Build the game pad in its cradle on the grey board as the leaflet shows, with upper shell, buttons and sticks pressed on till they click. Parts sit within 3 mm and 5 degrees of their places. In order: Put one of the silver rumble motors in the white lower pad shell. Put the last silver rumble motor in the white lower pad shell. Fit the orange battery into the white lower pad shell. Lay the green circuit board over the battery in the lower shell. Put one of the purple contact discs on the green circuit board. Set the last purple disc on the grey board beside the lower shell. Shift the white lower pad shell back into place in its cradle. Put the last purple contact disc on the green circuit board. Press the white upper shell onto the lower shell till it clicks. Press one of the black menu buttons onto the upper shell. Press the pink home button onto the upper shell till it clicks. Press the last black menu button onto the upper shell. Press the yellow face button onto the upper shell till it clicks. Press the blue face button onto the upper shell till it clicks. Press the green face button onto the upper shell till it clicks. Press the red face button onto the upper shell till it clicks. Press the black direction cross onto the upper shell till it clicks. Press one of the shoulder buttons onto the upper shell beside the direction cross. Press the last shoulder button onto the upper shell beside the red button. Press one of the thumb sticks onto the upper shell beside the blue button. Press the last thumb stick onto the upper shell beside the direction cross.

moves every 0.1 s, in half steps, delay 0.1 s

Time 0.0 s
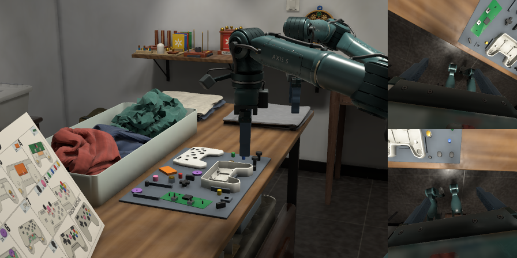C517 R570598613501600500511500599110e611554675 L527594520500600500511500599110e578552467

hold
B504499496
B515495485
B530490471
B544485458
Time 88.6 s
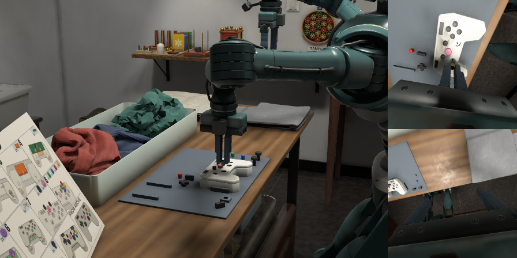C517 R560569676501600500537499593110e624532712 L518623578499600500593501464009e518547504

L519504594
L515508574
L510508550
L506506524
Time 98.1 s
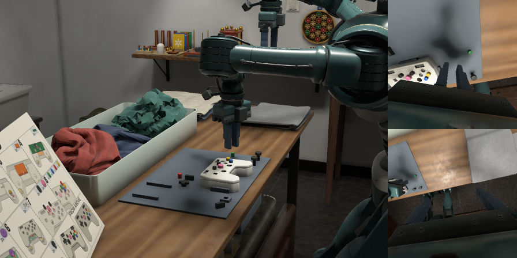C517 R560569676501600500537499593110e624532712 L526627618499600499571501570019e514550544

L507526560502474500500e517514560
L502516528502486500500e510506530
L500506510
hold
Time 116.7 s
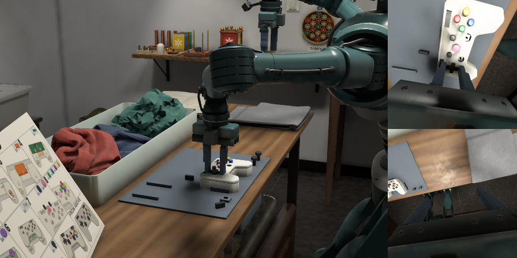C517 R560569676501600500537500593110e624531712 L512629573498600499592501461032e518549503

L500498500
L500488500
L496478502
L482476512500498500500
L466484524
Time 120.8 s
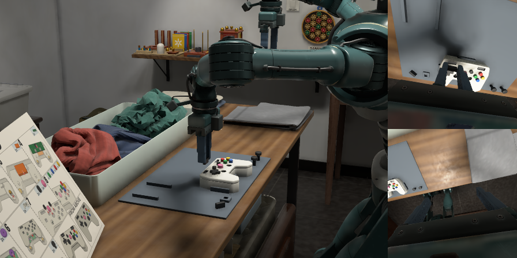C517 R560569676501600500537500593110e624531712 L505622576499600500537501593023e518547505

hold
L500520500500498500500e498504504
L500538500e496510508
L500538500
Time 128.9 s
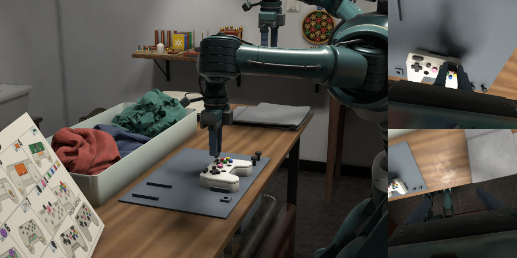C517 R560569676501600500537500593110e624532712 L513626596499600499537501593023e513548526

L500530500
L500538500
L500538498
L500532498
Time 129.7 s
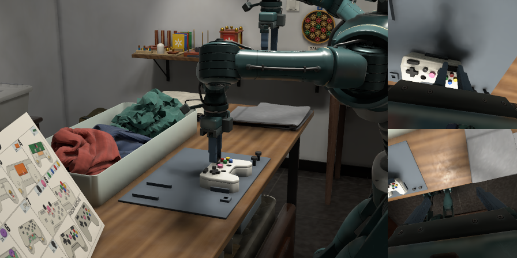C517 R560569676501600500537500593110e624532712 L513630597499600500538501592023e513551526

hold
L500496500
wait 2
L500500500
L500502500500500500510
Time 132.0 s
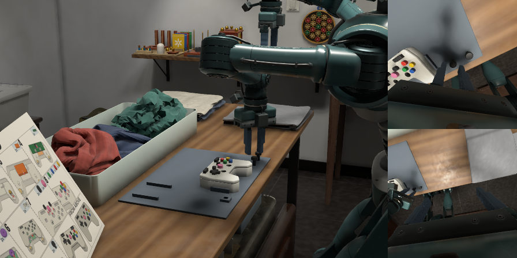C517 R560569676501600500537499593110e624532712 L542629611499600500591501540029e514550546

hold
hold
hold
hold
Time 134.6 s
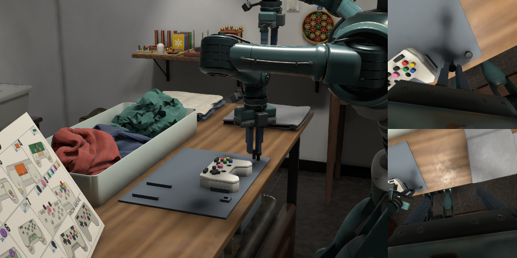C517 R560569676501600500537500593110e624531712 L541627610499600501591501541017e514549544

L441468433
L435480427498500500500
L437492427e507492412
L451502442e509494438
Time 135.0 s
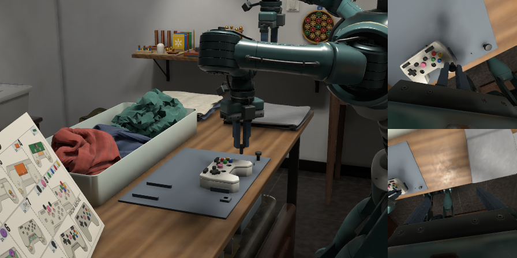C517 R560569676501600500537500593110e624531712 L529620597499600500591501541017e514545526

L468508462
L484508480
hold
hold
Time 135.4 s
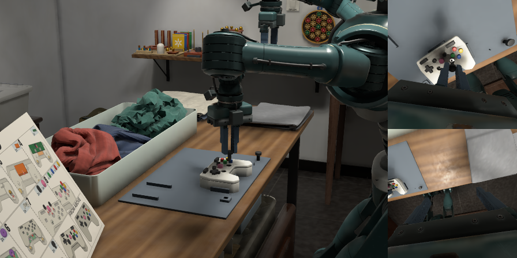C517 R560569676501600500537500593110e624532712 L522621588499600500591501540017e515545517

L500500502
L500502502
L500512500
L500522500
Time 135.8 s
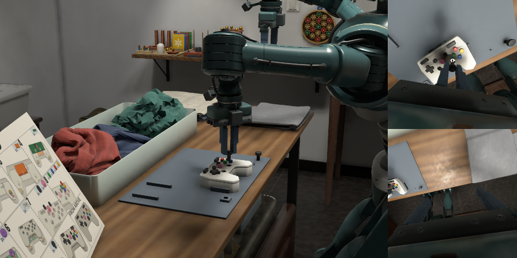C517 R560569676501600500537500593110e624532712 L522621588499600500591501541017e515545517

L500522500
L500518502
L500516502
L500518500
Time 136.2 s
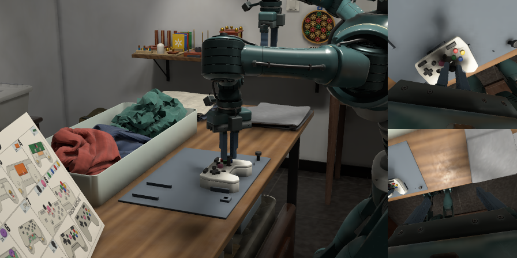C517 R560569676501600500537500593110e624532712 L522625588499600500591501541017e515547517

L500514500
hold
hold
hold
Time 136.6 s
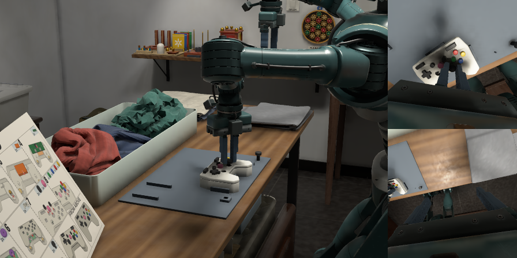C517 R560569676501600500537500593110e624532712 L522628588499600499591501541017e514548518

L500520500
L500534500
L500534498
hold
L500518498498500498500
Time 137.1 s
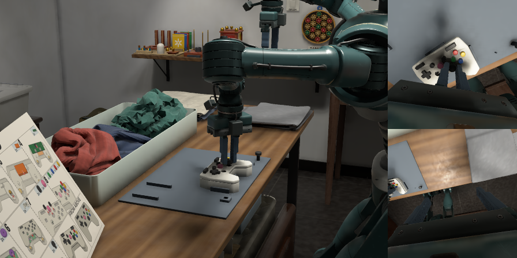C517 R561569676500600500537500593110e624532712 L522628588498600500591502541017e514549518

L500506498
L500504498
hold
hold
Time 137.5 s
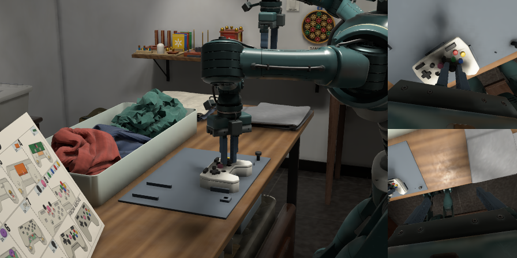C517 R560569676501600500537500593110e624532712 L522628588499600499591501540017e514549518

hold
L500504498500500500510
L500504498500500500507
hold
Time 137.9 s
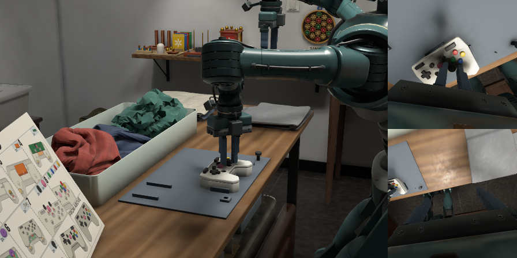C517 R560569676501600500537500593110e624532712 L522628588499600500591501540026e514549518

hold
L496500498
L496486498
L498472502500502502500e502478500
L510470516500516500500
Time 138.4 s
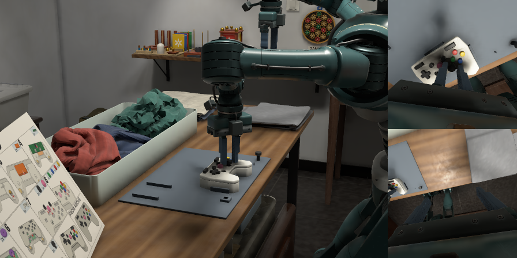C517 R560569676501600500537500593110e624532712 L522627588499600499591501541024e514548518

L526484534500532500504
L541496558500550500500
L553504574500566500500
L559510581500574498500e497508596
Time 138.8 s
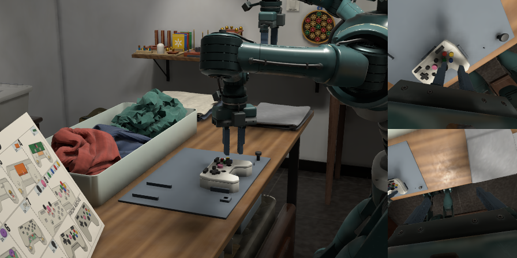C517 R560569676501600500537499593110e624532712 L527623594499600500598502520028e514546525

L559516581500574498500e505510602
L559518581500574500500e511512600
L557520579502572500500e515516590
L545516564502556500500
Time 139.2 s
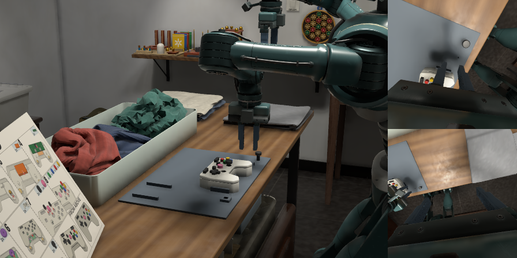C517 R560569676501600500537499593110e624532712 L539626611499600499595501468028e514548545

L530516542502538500500
L514510520502518500500
hold
L500500500500500500500
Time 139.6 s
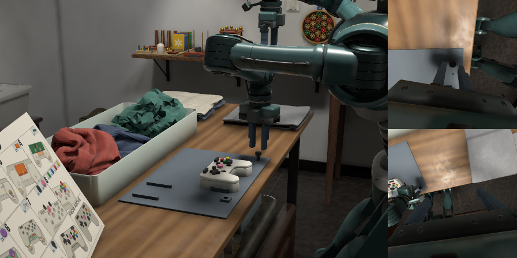C517 R560569676501600500537500593110e624532712 L546629621499600500581501441028e517551557

hold
L500502500
L500508500
L502516502
L502518502
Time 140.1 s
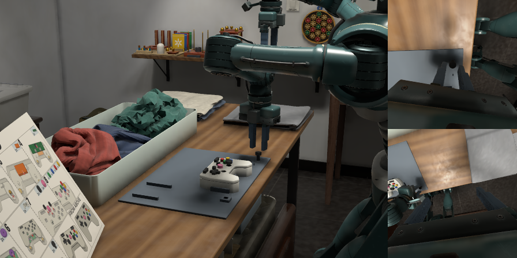C517 R560569676501600500537500593110e624532712 L546630621499600500581501441028e517551557

L500516500
L498512500
L500508500
hold
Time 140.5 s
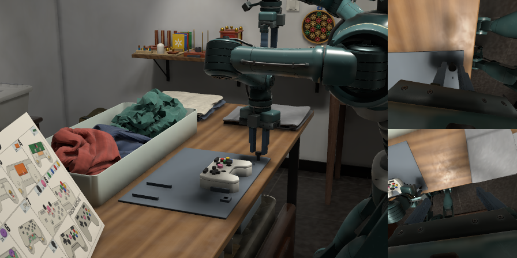C517 R560569676501600500537500593110e624532712 L546633621499600500581501441028e517553557

hold
L500500500500500500472
hold
hold
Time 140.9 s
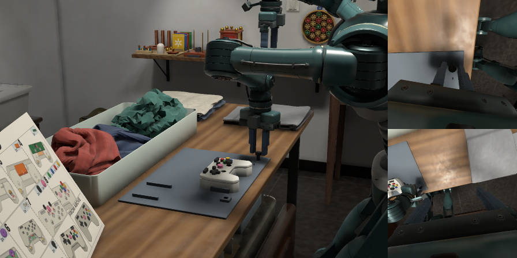C517 R560569676501600500537500593110e624532712 L546634622499600500581501441024e517554558

hold
L500496500
L500480500
L498462496
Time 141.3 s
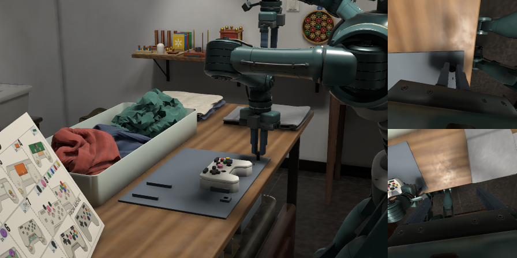C517 R560569676501600500537500593110e624532712 L546633622499600500581501441016e517553558

L488454482
L476456464
L461462440
L449466422e485470408
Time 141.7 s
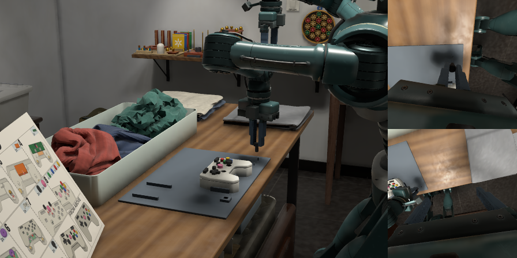C517 R560569676501600500537500593110e624532712 L544625618499600500581501441016e516549552

L445474412e489476396
L445480412e497480398
L445488412
L443494413
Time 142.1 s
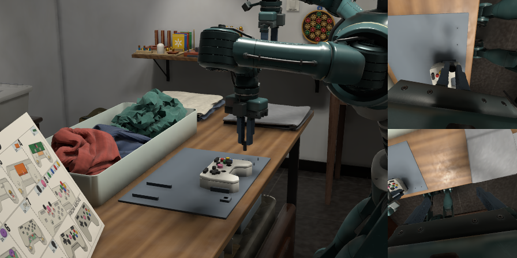C517 R560569676501600500537500593110e624531712 L533619601499600501581501441016e514544531

L443500413
L445504417
L457512436
L474518458
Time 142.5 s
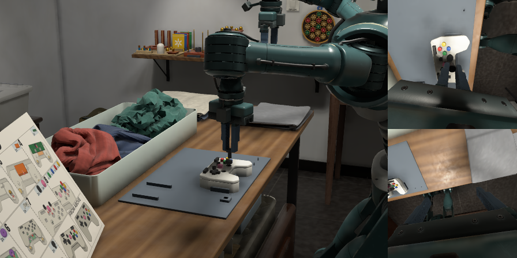C517 R560569676501600500537500593110e624531712 L521619583499600500581501441016e517544510

L486514478
hold
hold
hold
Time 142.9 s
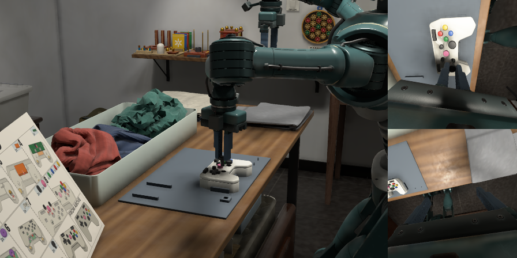C517 R560569676501600500537500593110e624531712 L517621577499600500581501441016e518546505

hold
L502512502e498498506
L502522502
L502522502498500502500
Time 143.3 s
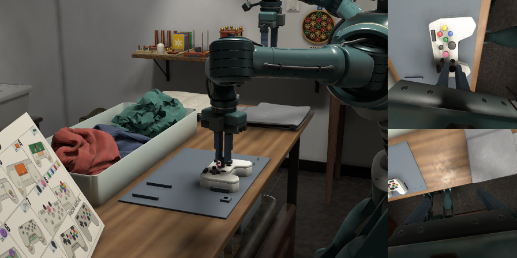C517 R560569676501600500537500593110e624531712 L518623577499600500581501441016e518546505

L500518500
L500518500500500500500
L500518500
L500512500
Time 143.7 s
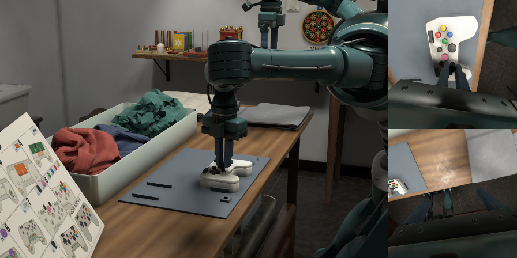C517 R560569676501600500537500593110e624531712 L518627577498600499581501441016e517547507

L500506500
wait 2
L500518500
L500532500
L500534498502500498500
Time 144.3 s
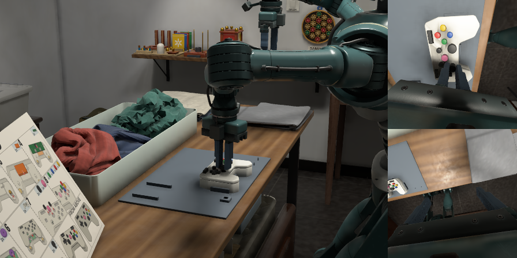C517 R560569676501600500537500593110e624531712 L518628577498600499581501441016e517548507

L500530498
L500518498
L500506498
L500502498
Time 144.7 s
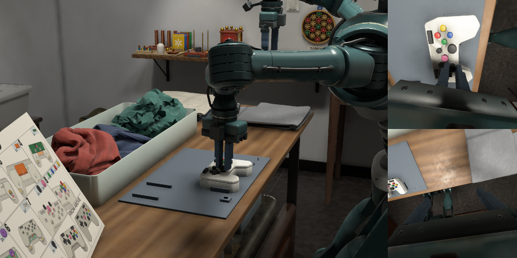C517 R561569676501600500537500593110e624532712 L518628577498600500581502441015e517549506

hold
hold
hold
L500502500498500500510
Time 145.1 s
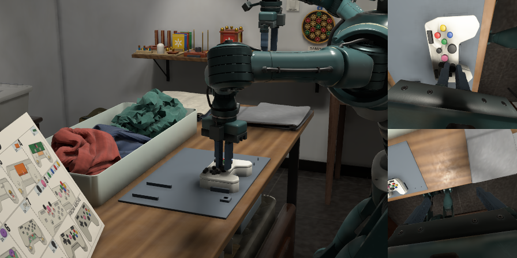C517 R560569676501600500537500593110e624532712 L518628577499600500581501441016e517549506

L500502500498500500508
hold
hold
L500498500
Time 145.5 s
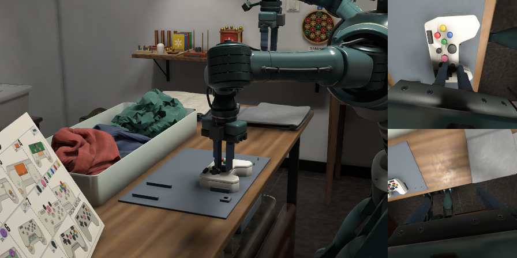C517 R560569676501600500537500593110e624532712 L518628577498600500581501441024e517549507

L500478500
L502456498
L510440496e508468488
L522432492500500500536e512460480
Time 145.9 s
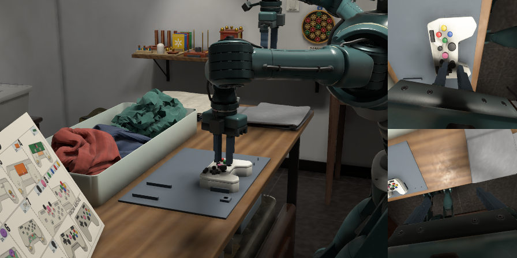C517 R560569676501600500537500593110e624531712 L518622577499600500581501441024e518547506

L536428486
L546430480
L540436484
L526448490
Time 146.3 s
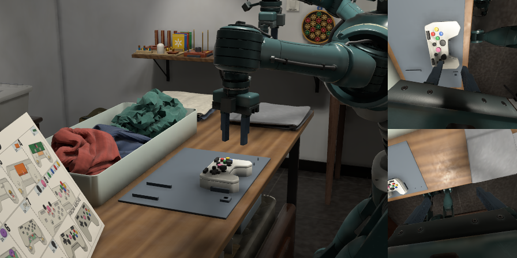C517 R560569676501600500537500593110e624532712 L526607574498600500581501441049e521540501

L512470496
L504488498
hold
hold
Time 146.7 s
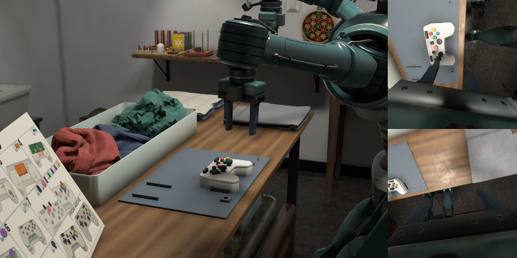C517 R560569676501600500537500593110e624532712 L528602573498600500581501441060e522537499

hold
hold
L500502500
hold
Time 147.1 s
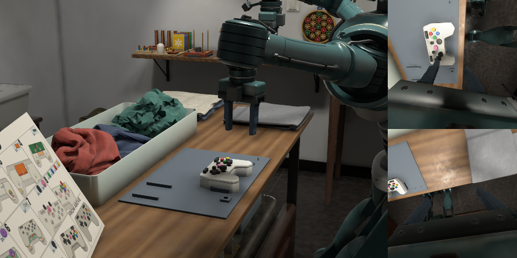C517 R560569676501600500537500593110e624532712 L528602573499600500581501441060e522537499

hold
hold
hold
hold
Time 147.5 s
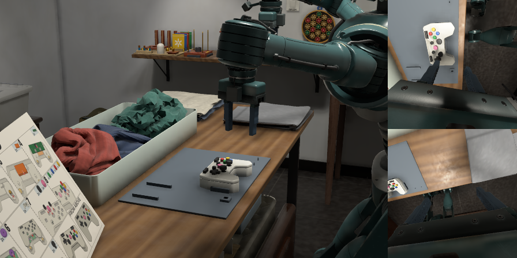C517 R560569676501600500537500593110e624532712 L528602573499600500581501441060e522537499

done
